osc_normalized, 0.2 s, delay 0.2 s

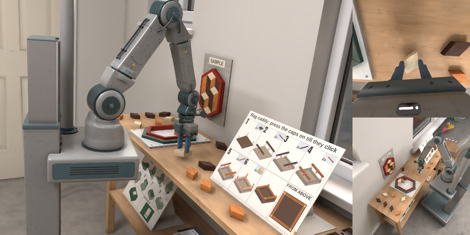R 402 112 47, 0 1 -100, 37 -93 -1, 38. Base. Camera -51 -1260 585, 28 92 -27, 96 -26 9

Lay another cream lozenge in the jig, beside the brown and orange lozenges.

[0.022, 0.164, 0.055, -0.004, 0.002, -0.229, 0.47, 0.000, 0.000, 0.000]
